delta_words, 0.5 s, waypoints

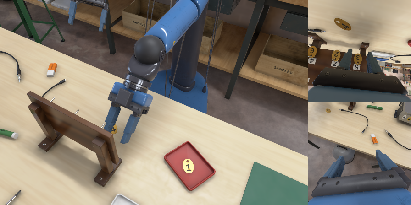R -238 463 757, -22 71 -67, -97 -24 7, 94. L -94 513 335, -37 66 -65, 87 0 -50, 44. Base. Camera 574, 0 76 65, 100 0 0

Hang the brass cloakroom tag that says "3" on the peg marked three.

R right 0 L left 14 up 1 near 22 tipaway 0
